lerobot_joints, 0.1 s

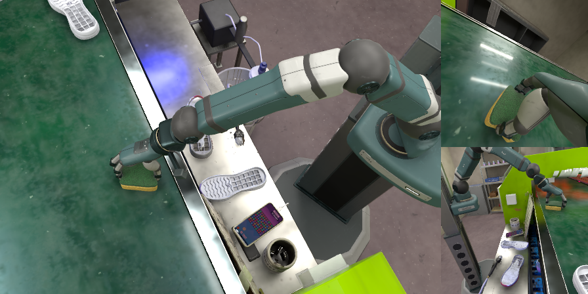R joints 44 41 85 16 14, 567 -455 325, 12 9 -99, 57 -82 0, 69, tips 16 3 124, 21 86 126, 5 87 125. Torso joints 741. Camera 811 -144 1356, -38 -18 -91, -61 79 10
{"j1.pos": 43.9, "j2.pos": 41.1, "j3.pos": 84.6, "j4.pos": 16.4, "j5.pos": 14.2, "grip.pos": 72, "thumb_x.pos": 16.1, "thumb_y.pos": 2.5, "thumb_z.pos": 123.8, "index_x.pos": 21.3, "index_y.pos": 85.6, "index_z.pos": 125.5, "middle_x.pos": 4.8, "middle_y.pos": 86.9, "middle_z.pos": 125.2, "t1.pos": 741.1}

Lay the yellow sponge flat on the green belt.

{"j1.pos": 43.9, "j2.pos": 41.1, "j3.pos": 84.8, "j4.pos": 16.2, "j5.pos": 14.1, "grip.pos": 56, "thumb_x.pos": 15.0, "thumb_y.pos": 9.7, "thumb_z.pos": 124.3, "index_x.pos": 21.2, "index_y.pos": 81.7, "index_z.pos": 125.6, "middle_x.pos": 4.6, "middle_y.pos": 84.5, "middle_z.pos": 125.0, "t1.pos": 741.1}
